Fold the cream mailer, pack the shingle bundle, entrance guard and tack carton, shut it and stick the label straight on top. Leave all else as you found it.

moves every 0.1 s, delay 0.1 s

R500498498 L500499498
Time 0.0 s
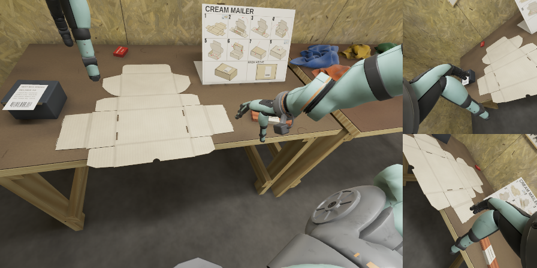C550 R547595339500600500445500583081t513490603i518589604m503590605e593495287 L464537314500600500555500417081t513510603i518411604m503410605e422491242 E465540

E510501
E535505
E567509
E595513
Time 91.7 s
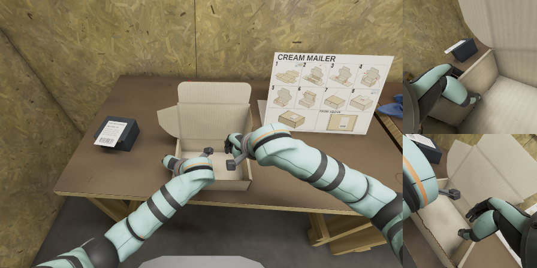C551 R520615331494600496469502595029t513518604i517560605m503560605e594592285 L478645335501593536592513463007t514478604i518453603m504463604e443621263 E500545

R460487529498472491500 Lm501509495
R450496521499473493500 Li500499500m501508495
R443503515499475496500
R439508510499477497500e443496515
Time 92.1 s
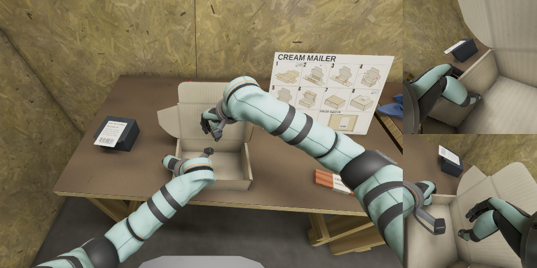C551 R505610342507599493438510577029t512518604i517560605m503560605e580585296 L478645335501593536592513463008t514478604i518453603m504464604e443621262 E500545

R441513507500479498500e443498508
R449519505501482499500e450499502 Le502501498
R462526503501487499500 Lt497494499m501509494
R478535500
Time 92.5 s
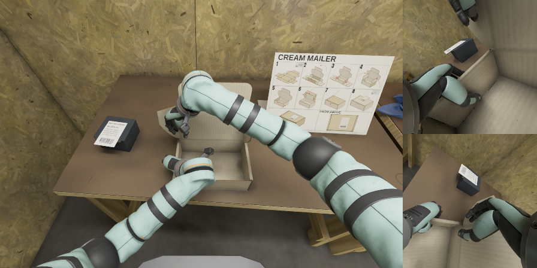C551 R481616347513599494417514553029t512518604i517560605m503560605e557583301 L478645335501593536592513463008t514479604i518452603m504464603e444621262 E500545

R490533499501498500500
R497518498 L501501499
R500505498
hold
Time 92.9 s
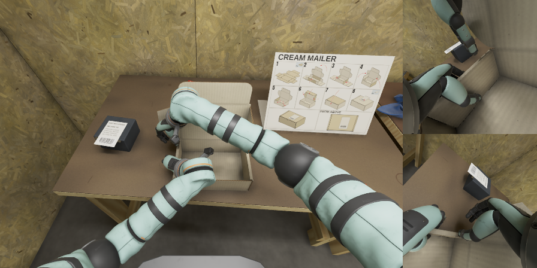C551 R475628347514599496414515548029t512518604i517560605m503560605e550586299 L478645335501593536592513463009t514479604i518452603m504465603e444621261 E500545

hold
hold
R502504499
R504508499
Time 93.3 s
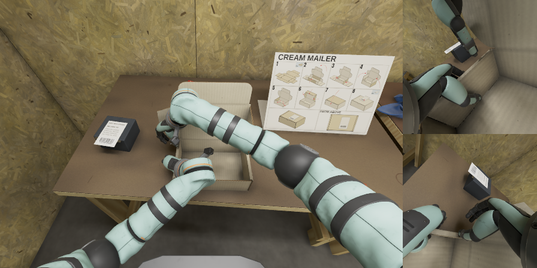C551 R475628347514599496414514548029t512518604i517560605m503560605e550586299 L478645335501593536592513463009t514479604i518452603m504465603e444621261 E500545

R503509500
R502508500
R502510499
R502513499
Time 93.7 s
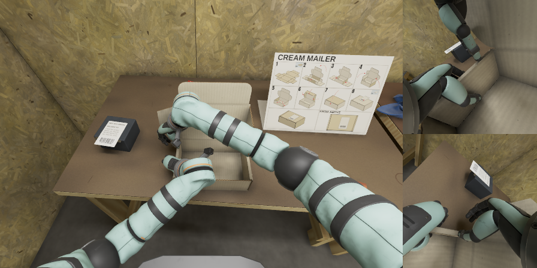C550 R475631348514599496414515548030t512517604i517560605m503560605e550587299 L478646336501593536592513463009t514479604i518452603m504465603e444621262 E500545

Rt501501501
R503512500t502502501
Rt502503501
Rt503503501
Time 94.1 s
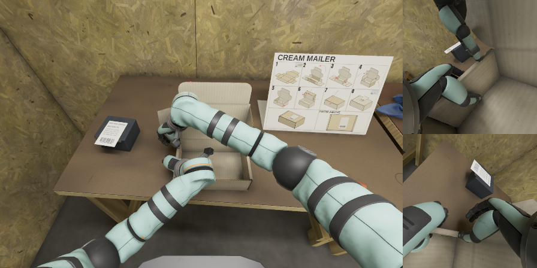C550 R475631348515599495414516548032t511516604i517560605m503560605e549587299 L478646336501593536592513463009t514480604i518452603m504465603e444621263 E500545

Rt503504501
hold
Rt503505501 L500499500
hold
Rt503505501
hold
L500499500
Rt504505500
Rt504506500
hold
Lm501507496
Lt499496499m500503498
R504514499t504506499 L501500500t500501500m500500499
L502500499i500499500m500499500
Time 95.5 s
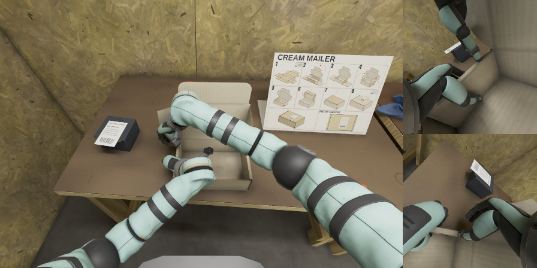C550 R475631348516599495414516548030t512517605i517560605m503560605e549587299 L477646336501593536592513463010t514480605i518452603m504465603e444621263 E500545

R503515499t504506499 Lt500502500i500498500m500499500
R503515499 Lt500503500i500497501m500499500
R503516499 Lt500504500i500496500m500498499
R503516500 L501499501t499506500i500490501m500486500
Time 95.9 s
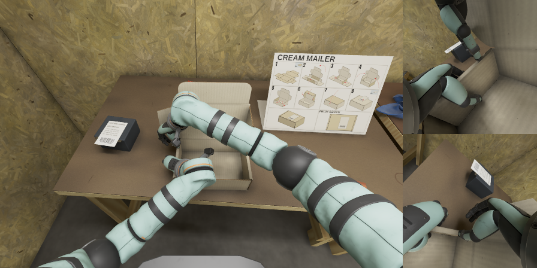C550 R475631349516599495414516548030t512518604i517560605m503560605e549587300 L478646336501593536592513463013t514482605i518450603m504462604e444621263 E500545

R503516500 Lt499502500i500491502m500479502
R504505500 L500499502t499499500m500480501
R505488500 Lt499496500m500489501
R504471499t503503501 Lt500497500
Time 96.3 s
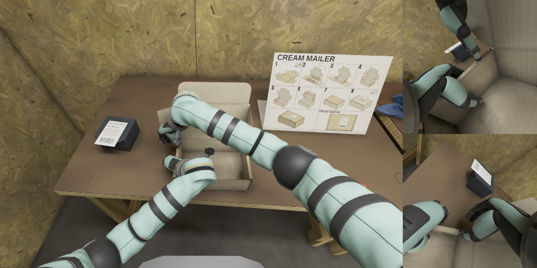C550 R476631348516599495414517548027t514520604i517560605m503560605e549587300 L478646336501593536592513463031t513485605i518441605m504443605e445621263 E500545

R505459497501501502500t499498501 L501497498t500498500
R516462495501506502500t497490501i500506501m500506500
R532472493501512502500t497484500i500511501m500512500
R546481492500516502500t498485500i500512500m500512500 L501498499i500499500
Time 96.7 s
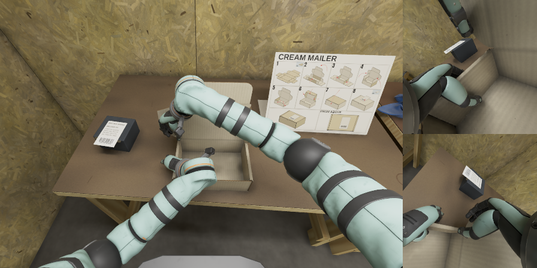C551 R480617347514599496416514552029t515520605i517562605m503561605e556583300 L479645335501593536592513463030t513482605i518440605m504439605e445621261 E500545

R556486493500519502500
R557494492500520502500 L501487500499502501500
R554501490500520503500 L501469500497505502500
R546515489500518505500 L500459500495507502500
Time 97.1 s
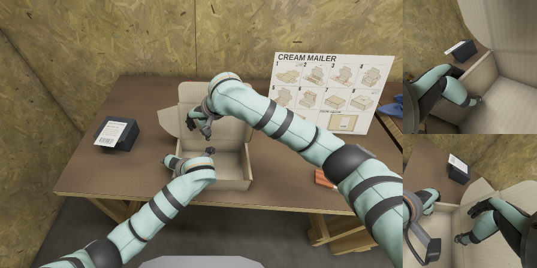C551 R502611343508599494432510573054t513506605i517573605m503573605e577585297 L479643335501594535591513462030t513482605i518439605m504439605e445621261 E500545

R537532489501515508500 L499458501495508501500t500499500i500501500e507495509
R526542490502511507500 L492465505499513497500
R515545491502508504500 L483476510504520491500t500495499i500504499m500501500
R504544492503505501500 L476484513506524486500t500497500i500503500m500502500
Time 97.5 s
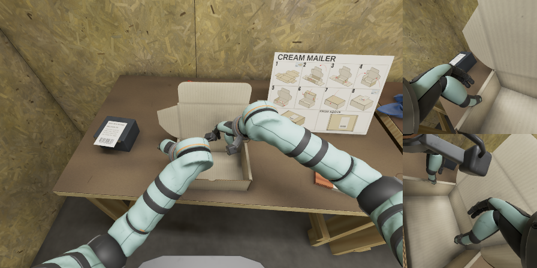C551 R518624339496600495450502587055t513505605i517574605m503573605e592595282 L477626336506595530585511448030t513482605i518440605m504439605e445619265 E500545

R495542493503502498500 L473487513507525484500i500502500m500501500e415481510
R492538494503500496500 L474487513508526483500t500494499i500504500m500502500e413471503
R493534495503500496500 L475486514508527483500t500499500i500501500m499500500
R496527496502500498500 L476486515507527483500t500495499i500504499m500502500
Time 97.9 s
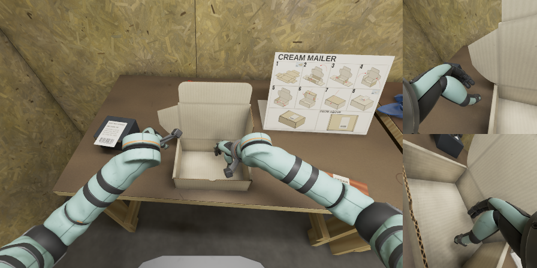C551 R518645336499600500454499589055t513505605i517574605m503573605e590606272 L468619343543585529556500417021t513477604i518444605m504441605e404608267 E500545

R499518498 L477487516507526483500t500502500i500499500
R501510499 L484489525505527486500t500498500i500502500m500501500
R502511498 L493494540503530491500t500503501i500498501m500501501
Rt501501500 L496496539502521495500m500501500
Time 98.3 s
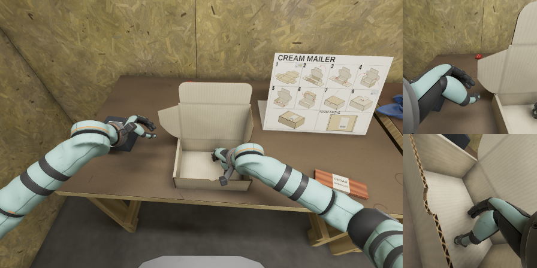C550 R517649337500600501454499589056t512505604i517574605m503574605e589607273 L462614351567573514522499403020t513476604i518445605m504443605e389596268 E500545

Rt501501500m501499500 L497496522501508498500
hold
Rt501503500
R502510498t501503500 Lt500499500i500502500
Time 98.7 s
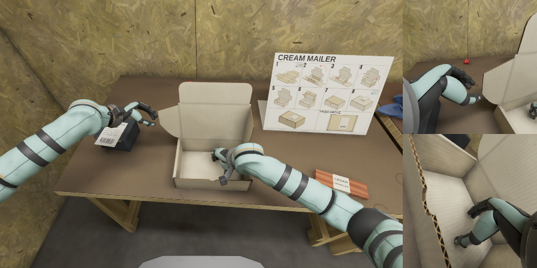C550 R517649336500600501454499589057t512504604i518573605m503573605e589607273 L461613360572570502503500400022t513478605i518444606m504444605e388588275 E500545

Rt501503501m501500501 L505501500t500494500i500506500m500504500
L511503500
Rt501504501 L514504499t500495500i500506500m500504500
Ri500499501 L515504498t500495500i500506500m500505500
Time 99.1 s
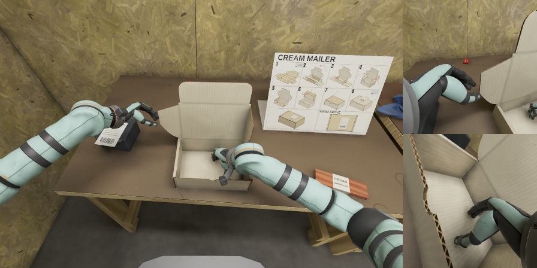C550 R517649337500600501454499589057t512504604i518573605m503573605e589607273 L464614360572570502503500400013t513473605i518449606m504447605e390590277 E500545

L516504498t500495500i500506500
Rt501505501 L515503499t500495500i500507499m500505500
Rm501500501 L511502499t500495500m500505500
L505500500t500499499i500502499m500505500
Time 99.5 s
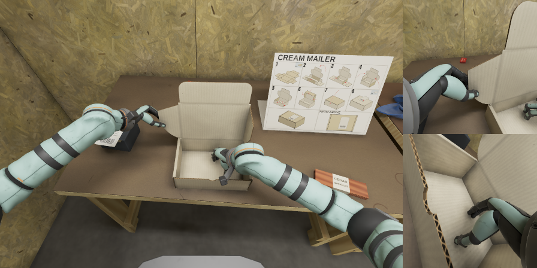C550 R517649337500600501454499589056t512504604i518573606m504573605e589607273 L470616359572570502503500400003t513469605i518455606m504452605e393592278 E500545

Ri500501500 L504499494500494500500t500500499m500505500
Rt501509500i500498500m500498500 L505498485500485500500t500495499i500503499m500500499
Rt501514500i500495500m500496500 L507497481500479500500t501490498i499506499m500500499
Rt501516499i500493499 L510497480500477500500t501487496i499508497m500502498
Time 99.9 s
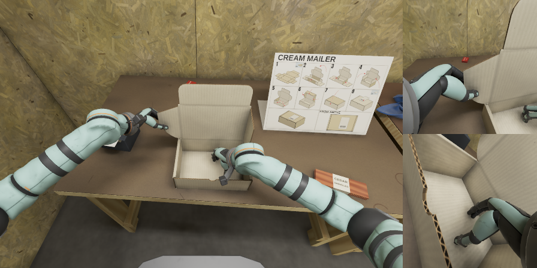C550 R517649337500600501454499589056t512504605i518573606m504573605e589607273 L471616356571570510514500401001t513469605i518455605m503455606e394597274 E500545

L514497482501477500500t502489496i499509496m500504498
Rm500496500 L518496484501477500500i499511495m500506497
Rt501513500i500497500m500497500 L521496487500477500500t504492497i499510496
Rt501510500i500499500m500498500 L523497490500478500500m501503498
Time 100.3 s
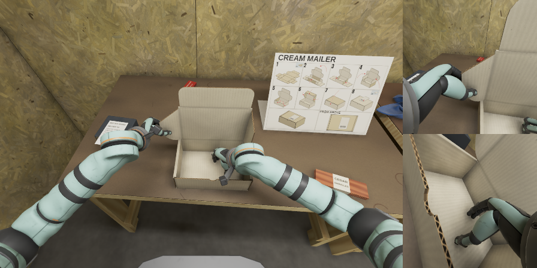C550 R518649337500600501454499589053t512504604i517569605m503572605e590607273 L475615349563570534547501412000t512465604i517453606m503454605e407611267 E500545

Rt501507500i500501500m500499500 L520497490500484500500t500495498i500505498m501500500
Rt501506500i500502500 L514498489500494500500t498499500i501501500m500498501
Rt501505500m501500500 L511498490500502499500t497501500i501502499m499499500
Rt501504501i500503501 L512498493500505499500t497502500i501503499m499499499
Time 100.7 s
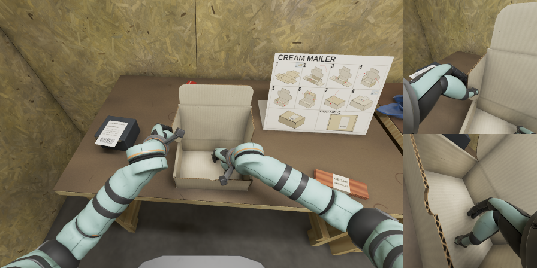C550 R517649337500600501454499589053t512504604i517568605m503572605e589607273 L481615345553570548566501425003t514466604i517448607m504453605e423619263 E500545

L513499496500506500500t498501499i500504498m500499499e497498504
Rt501503501 L514499497500507500500t498501499i500505498m500498499e495497506
L515499498500508500500t498507499i501502497m500492500e496497506
Ri501504500 L518500500500509500500t498513498i502500496m500488500e498496507
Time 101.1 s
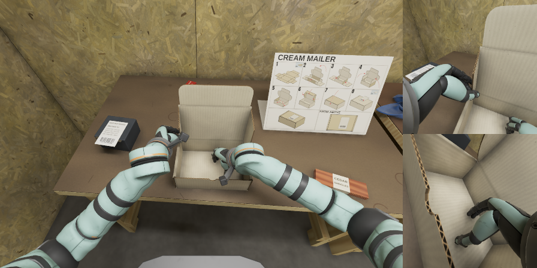C550 R517649337500600501454499589053t511505604i517569605m504572605e589607273 L485614343557569544560501420016t513473605i516437608m503450605e423618264 E500545

Rm500501501 L521501506499509499500t498512499i502504496m501491501e501494512
Rt501502500 L523502514499507499500t500507500i502502497e505492518
L520503520500505500500t501501501
Ri500503500 L515503524500504500500
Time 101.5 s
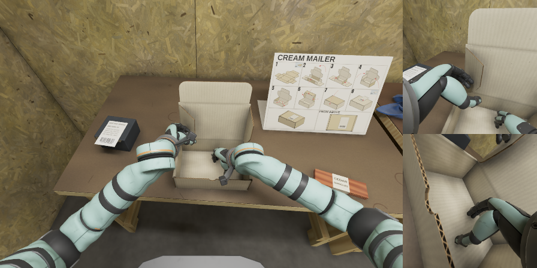C550 R517649337500600501454499589053t512505604i518569605m504573605e589607273 L494615346562569537551500414032t512484604i518440603m504440605e425616271 E500545

L508503524500503500500t501498500i500499501
L503502522500503500500i500499502
L500501516500503500500i499499502m500499500
L500500509m500498500
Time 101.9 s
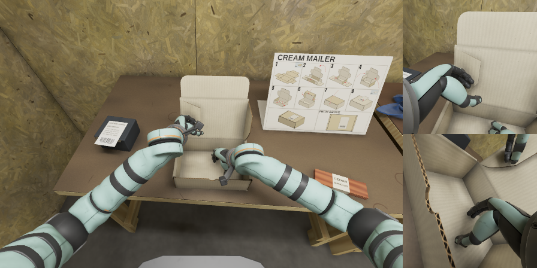C550 R517649337500600501454499589053t512505604i518569605m504573605e589607273 L497617355563569534547500412029t513482604i518440604m503441605e426613276 E500545

L499499495500502500500m500496500
L496497480500504500500m500495501e487504490
L491497473500506500500m500495501e478503486
L485496473500508500500e472500485
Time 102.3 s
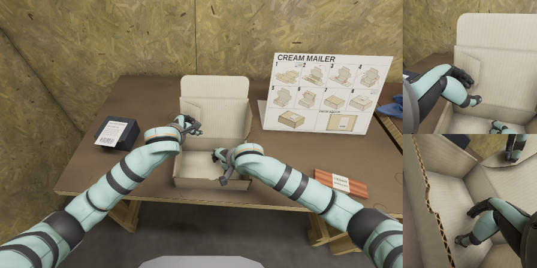C550 R517649337499600501454499589053t512505604i518569605m504573605e589607273 L496616351565569531543501410030t513482604i518440605m503439605e420613274 E500545

L479496478500510500500m500501500e466495486
L475498484499511500500i500499501e461489489
L477499491499510500500e464485493
L482499497500509500500
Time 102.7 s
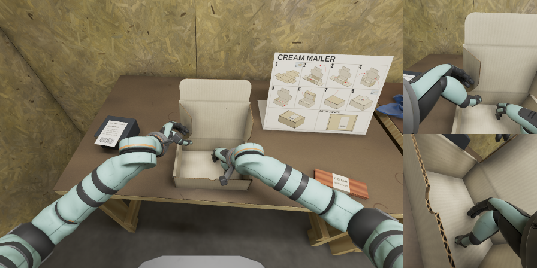C550 R517649337500600501454499589053t512505604i518569605m504573605e589607273 L487615342569569521529500404030t513482604i518440605m503439605e405609269 E500545

L485499499500507500500
L485499498499506500500
L483498490499505500500
L480496478500503500500
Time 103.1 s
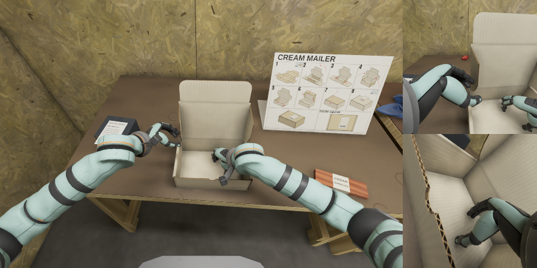C550 R517649337500600501454499589053t512505604i518569605m504572605e589607273 L480614341571569515520500402030t513482604i518439606m503439605e397604268 E500545

L484496480
L494498491
hold
hold
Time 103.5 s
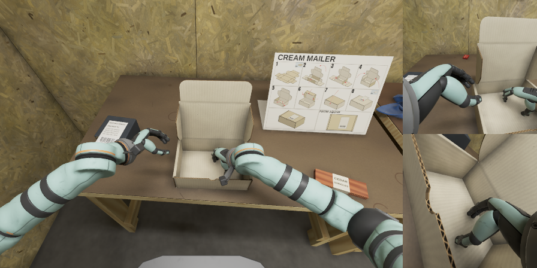C550 R517649337500600501454499589053t512505604i517570605m504573605e589607273 L474613334571569513518501402030t513482604i518439606m503439605e390602261 E500545

hold
hold
L500500501
L500501502
hold
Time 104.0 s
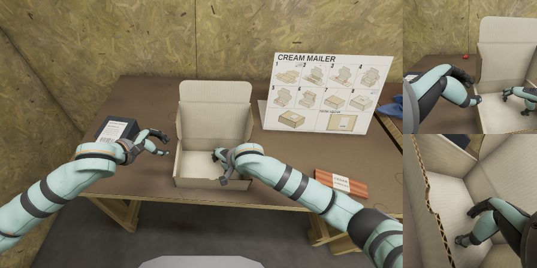C550 R517649337500600501454499589053t512505604i518570605m504572605e589607273 L474613334571569513518501402030t513482604i518439606m503439605e390602261 E500545

hold
L500496502500501502500
L496482509504504511500
L493467518509506519500
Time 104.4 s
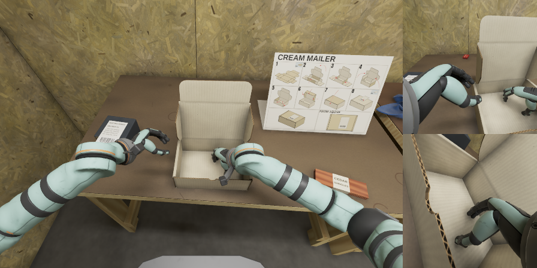C550 R517649337500600501454499589053t512505604i518570605m504572605e589607273 L474613334570570513517501401030t513482604i518439606m503439605e390601262 E500545

L494460523510506522500
L498458526510506521500
L504457529511505519500
L509457531511503517500
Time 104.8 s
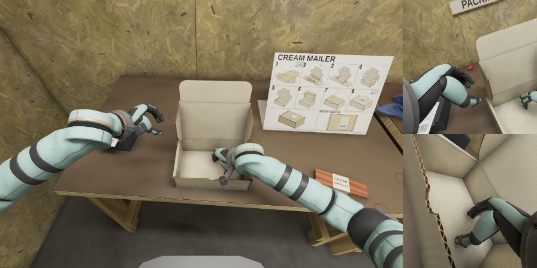C550 R517649337500600501454499589053t512505604i517569605m504572605e589607273 L471598344548586519505519402030t513482604i518439606m503439605e389588278 E500545

L512457532511502516500
L515459532511502515500
L523467528511501514500
L533476523510500513500
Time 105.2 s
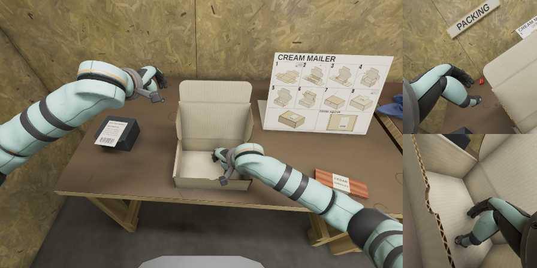C550 R517649337500600501454499589054t512505604i518569605m504572605e589607273 L476577359524591534493537407030t513482604i518439606m503439605e402573297 E500545

L544486517509498513500
L549493512507497511500e551491524
L533497506504498506500e533493514
L512500501502500502500
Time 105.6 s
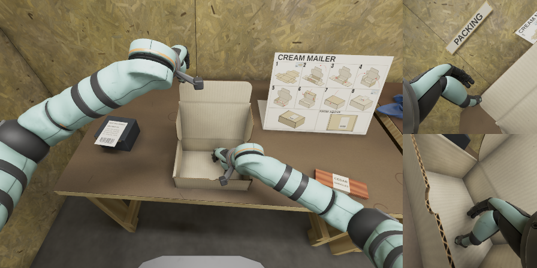C550 R517649337499600501454499589054t512505604i518570605m504572605e588607273 L493572366507589545488546412030t513482604i518439606m503439605e420569307 E500545

hold
hold
hold
hold
